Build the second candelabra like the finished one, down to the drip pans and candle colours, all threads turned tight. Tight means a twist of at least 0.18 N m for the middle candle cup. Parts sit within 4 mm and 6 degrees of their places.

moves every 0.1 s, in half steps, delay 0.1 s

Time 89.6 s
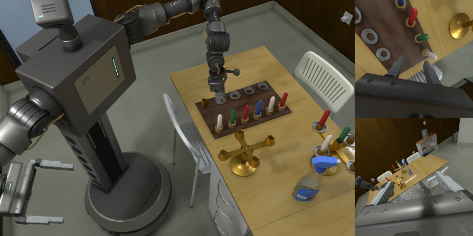C551 R429650323595530503498516401110e323677314 L535757486515598484465490407052e524664553

L448548563512468516500
L449546561512468516500e495514511
L451544557511470516500e493512512
L457540549510474513500
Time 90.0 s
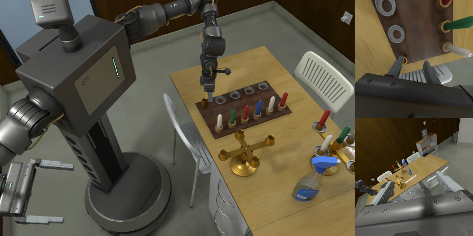C551 R429651323595530503498516401110e324677314 L524768500506600495490496401052e522668556

L465536539509480510500
L481522522504488506500
L495508507
hold
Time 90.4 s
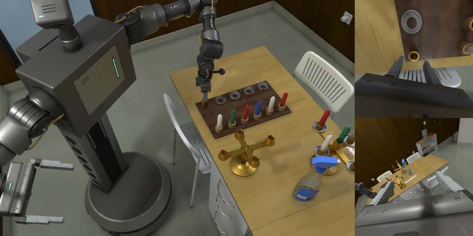C551 R430650323595530503498516401110e324677314 L518774506500600500503500400052e520671558

hold
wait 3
L503500499
hold
hold
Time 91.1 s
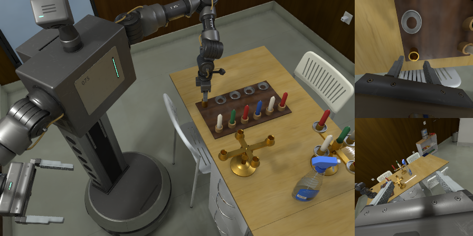C551 R429650323595530503498516401110e324677314 L519774506500600500503500400052e520672558

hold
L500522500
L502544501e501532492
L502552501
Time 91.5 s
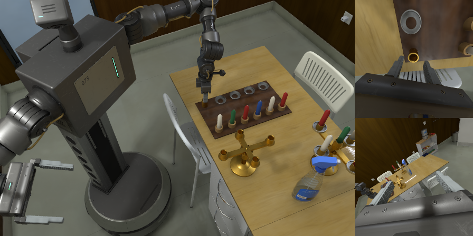C551 R429650323595530503498516401110e324677314 L519777506500600500503500400052e521672557

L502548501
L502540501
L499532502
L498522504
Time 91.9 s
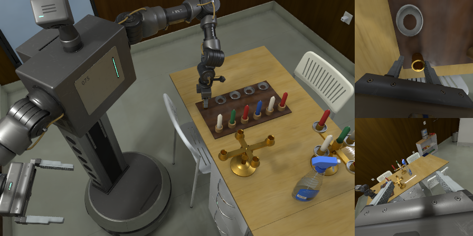C551 R429650323595530503498516401110e324677314 L519786506500600499503499400052e521679555

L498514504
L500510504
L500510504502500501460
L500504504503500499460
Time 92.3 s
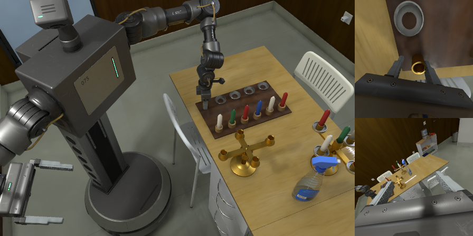C551 R429651323595530503498516401110e323677314 L519789506500600499503499400052e522681555

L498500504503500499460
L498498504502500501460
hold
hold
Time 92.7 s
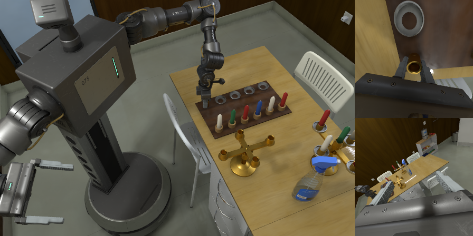C551 R429651323595530503498516401110e324677314 L519789506500600500503500400031e522681554

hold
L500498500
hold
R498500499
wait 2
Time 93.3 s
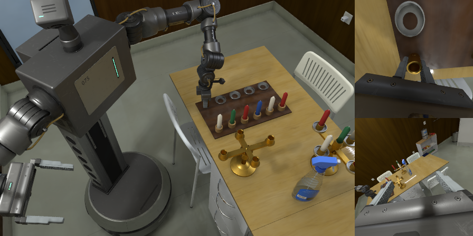C551 R429650323595530503498516401110e324677314 L519789506500600500503500400031e522681554

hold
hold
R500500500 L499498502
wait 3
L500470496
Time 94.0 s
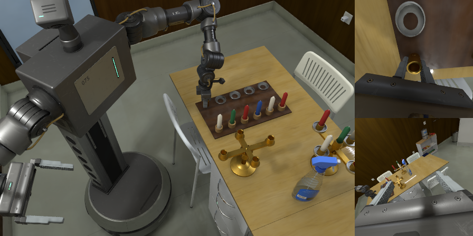C551 R429650323595530503498516401110e324677314 L519789506500600500503500400031e522681555

L500442489500496500500
L500428470500482500500
L500430450500470500500
L505434434500466500500
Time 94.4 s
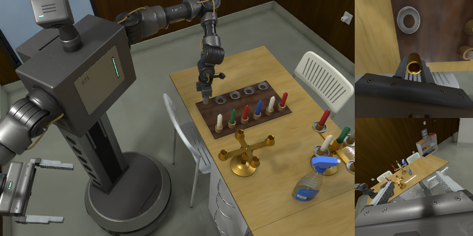C551 R429650323595530503498516401110e324677314 L519777502500600499511499401031e522676555

L505438428502464501500e538464434
L504438425502464501500e537460425
L503438425500464500500
L504440425500462500500
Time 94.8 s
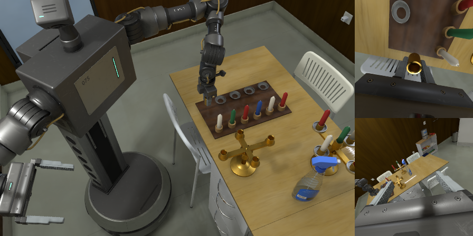C551 R430651323595530503498516401110e324677314 L520763486500600500537500407031e529669542

L505440424500462500500
L509442421500464500500e519442423
L513448421500464500500e512440418
L517452418500464500500e508454423
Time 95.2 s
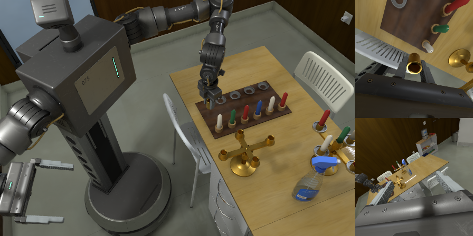C551 R430650323595530503498516401110e324677314 L522751470500600500561500421031e534660526

L519458417499464502500e505466430
L526466415497462501500e499464423
L533474414498462499500e496464420
L540482413501464498500e495478417
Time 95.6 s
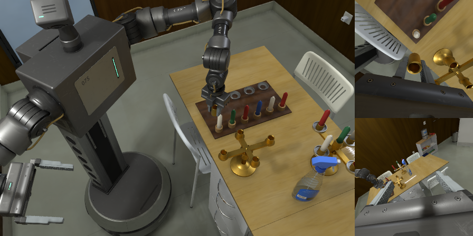C551 R429650323595530503498516401110e324677314 L527743452500600500581500441031e535651509

L543492416500464500500e495500421
R500500500 L547504418500464500500e495514426
L552512422498464499500e492516424
L555518424498464499500
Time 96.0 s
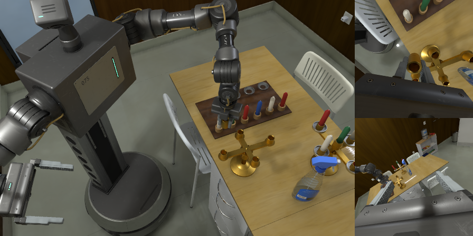C551 R429651323595530503498516401110e324677314 L536742434499600500594501465031e534649492

L555518426499464497500
L550518430501466498500
L547518438501470498500
L541520446498474499500
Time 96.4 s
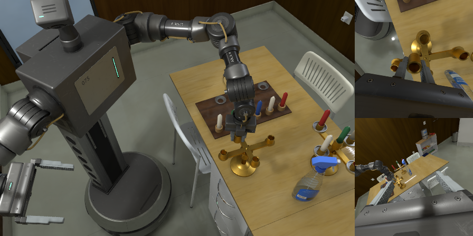C551 R430651323595530503498516401110e324677314 L548746418499600500600501490031e531655475

L531518459498480499500
L519510478499488497500
hold
hold
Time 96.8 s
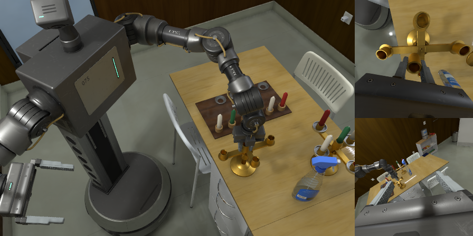C551 R430651322595530503498516401110e324677314 L553749410500600500600500503031e526660462

hold
hold
hold
hold
hold
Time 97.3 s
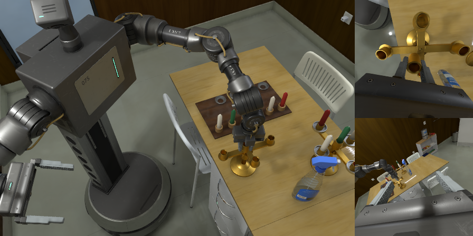C551 R430651323595530503498516401110e324677314 L553749410500600499600500503031e526660463

L508502512
L516506522
L518508523
L514506517
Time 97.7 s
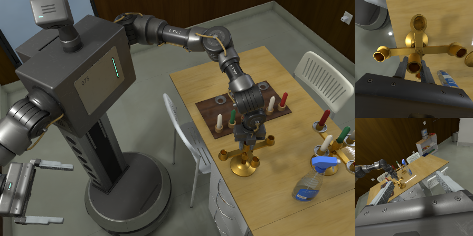C551 R429651322595530503498516401110e324677314 L555750413500600499600500503031e527661464

L508504512502500501500
L504504506
L501508503
L500510500
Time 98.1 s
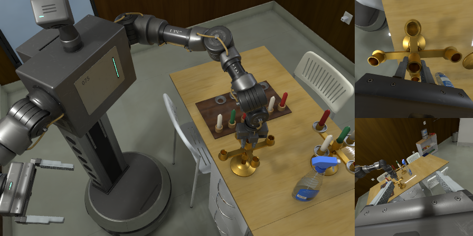C551 R430650323595530503498516401110e324677314 L557751415500600500600500503031e528662465

L500512500
L499510502
L499508502
hold
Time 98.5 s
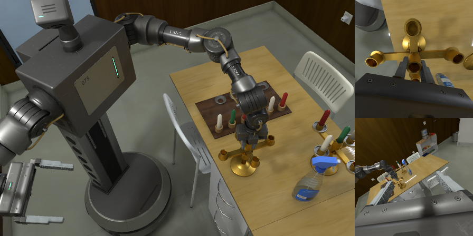C551 R429650323595530503498516401110e324677314 L557753415500600500600500503031e528663465

hold
L499496502
L499484502
L495476491
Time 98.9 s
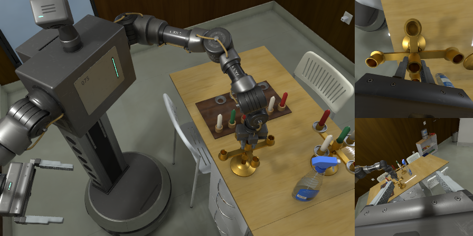C551 R429651323595530503498516401110e324677314 L557753415500600500600500503031e528663465

L486478483
L480488476
L480496476
L489500486
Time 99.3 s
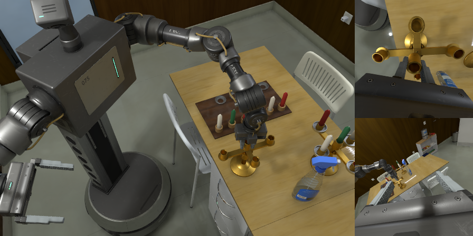C551 R429650323595530503498516401110e324677314 L555749412500600500600500503031e527661463

hold
hold
L499498502
hold
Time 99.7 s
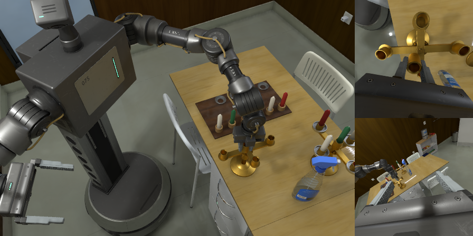C551 R430650323595530503498516401110e324677314 L553750410500600500600500503031e526661462

hold
hold
hold
L508500512
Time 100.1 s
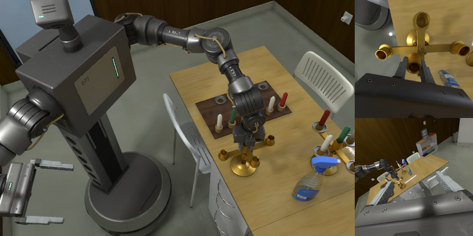C551 R429651322595530503498516401110e324677314 L553750410500600500600500503031e526661462

L516504522
L518506523
L514506517
L508506512e505496509
